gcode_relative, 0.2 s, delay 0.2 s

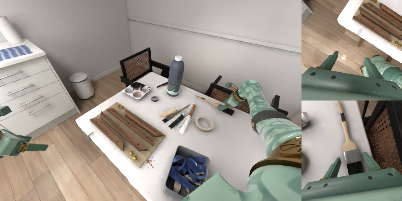R 405 -724 784, 37 -2 -93, 30 -94 14, 68. L 539 234 938, 28 -31 -91, -76 -65 -1, 80. Base. Head -29 44. Camera 144 -40 1365, 63 -35 -69, -48 -88 0

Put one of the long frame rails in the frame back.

T1 G91 G1 X5.3 Y31.7 Z19.9 A-1.5 B0.0 C9.0 S64.6
